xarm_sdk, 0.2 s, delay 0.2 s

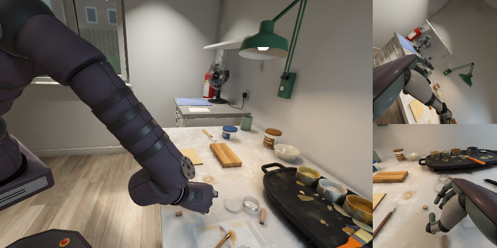R 426 -646 41, 54 33 -78, 52 -86 0, 13, tips 15 20 122, 16 60 122, 7 35 80, -9 33 70, -22 32 62. L 430 -117 430, 31 -95 3, -95 -31 0, 82, tips 15 25 137, 15 -109 141, 7 -35 80, -9 -32 70, -23 -31 63. Camera 31 -852 458, 78 51 -35, 56 -83 4
right.set_servo_cartesian([425.9, -646.3, 41.3, -179.8, -39.2, 30.9])
right.set_gripper_position(97)
right.move_thumb(15.4, 19.5, 121.7)
right.move_index(16.1, 60.4, 122.4)
right.move_middle(6.9, 34.7, 79.6)
right.move_ring(-8.9, 32.7, 70.0)
right.move_little(-22.2, 32.2, 62.5)
left.set_servo_cartesian([430.1, -116.8, 430.0, 0.1, -88.5, 108.0])
left.set_gripper_position(609)
left.move_thumb(15.1, 24.7, 137.3)
left.move_index(15.0, -109.4, 140.5)
left.move_middle(6.6, -34.9, 80.0)
left.move_ring(-9.2, -31.7, 69.9)
left.move_little(-22.5, -31.4, 62.8)

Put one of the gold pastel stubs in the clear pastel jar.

right.set_servo_cartesian([427.1, -649.4, 37.2, -179.9, -37.9, 30.7])
right.set_gripper_position(66)
right.move_thumb(15.6, 22.7, 121.2)
right.move_index(15.7, 61.0, 122.2)
right.move_middle(6.6, 34.7, 79.0)
right.move_ring(-8.9, 32.5, 69.1)
right.move_little(-22.2, 31.6, 62.9)
left.set_servo_cartesian([430.0, -116.8, 430.1, -0.9, -88.3, 109.0])
left.set_gripper_position(610)
left.move_thumb(15.0, 24.4, 137.4)
left.move_index(15.6, -109.3, 140.6)
left.move_middle(6.6, -34.9, 79.9)
left.move_ring(-9.2, -31.7, 69.8)
left.move_little(-21.8, -31.0, 63.4)
